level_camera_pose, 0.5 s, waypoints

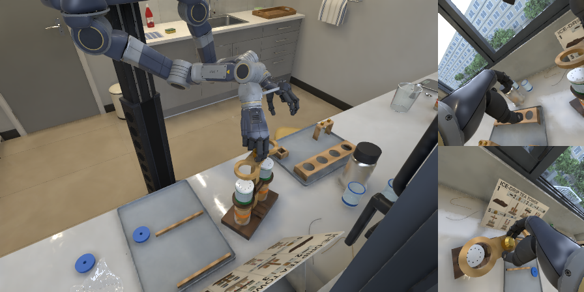R 113 495 563, 0 100 1, 14 1 -99, 38, tips 15 20 125, 24 73 126, 6 73 126, -10 42 58, -22 40 53. L 236 488 782, 32 91 -28, -68 43 60, 72, tips 15 -3 125, 24 -90 125, 6 -90 125, -10 -40 66, -22 -39 59. Base. Camera 800, -1 64 77, 100 1 0
R528624391500600501514501401038t500500500i500500500m500500500r500500500l500500500 L559622446532591472432543560072t500500500i500500500m500500500r500500500l500500500 B500500500

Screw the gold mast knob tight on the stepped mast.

R528624391499600500592501461041t500499500i500501500r500498507l501499507 L559622445531591472433542560073t500501500 B500499500
